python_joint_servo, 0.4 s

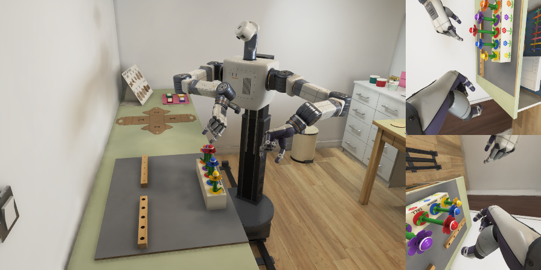R joints 88 -1 -85 78 38 -75 13, 646 122 276, 55 -40 -73, 57 82 -3, 48, tips 15 4 124, 15 89 126, 6 44 72, -10 40 64, -21 38 57. L joints 77 68 -70 80 111 -46 -92, 679 418 276, 70 15 -70, -22 98 -1, 23, tips 15 -21 124, 15 -73 125, 7 -44 74, -10 -40 66, -21 -39 59. Torso joints 713. Base. Camera 1625 765 806, -75 -52 -41, -57 82 1
right.servo_j([1.544, -0.014, -1.480, 1.368, 0.666, -1.301, 0.230])
right.gripper.move(0.048)
right.move_thumb(0.015, 0.004, 0.124)
right.move_index(0.015, 0.089, 0.126)
right.move_middle(0.006, 0.044, 0.072)
right.move_ring(-0.010, 0.040, 0.064)
right.move_little(-0.021, 0.038, 0.057)
left.servo_j([1.341, 1.179, -1.221, 1.389, 1.934, -0.803, -1.609])
left.gripper.move(0.023)
left.move_thumb(0.015, -0.021, 0.124)
left.move_index(0.015, -0.073, 0.125)
left.move_middle(0.007, -0.044, 0.074)
left.move_ring(-0.010, -0.040, 0.066)
left.move_little(-0.021, -0.039, 0.059)
torso.move(0.713)
base.move(0.000, 0.000, 0.000)

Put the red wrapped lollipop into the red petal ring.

right.servo_j([1.562, 0.087, -1.360, 1.233, 0.858, -1.200, 0.007])
right.move_index(0.015, 0.090, 0.126)
right.move_middle(0.006, 0.043, 0.074)
right.move_ring(-0.010, 0.040, 0.066)
right.move_little(-0.021, 0.038, 0.059)
left.move_thumb(0.016, -0.021, 0.124)
left.move_little(-0.022, -0.040, 0.059)
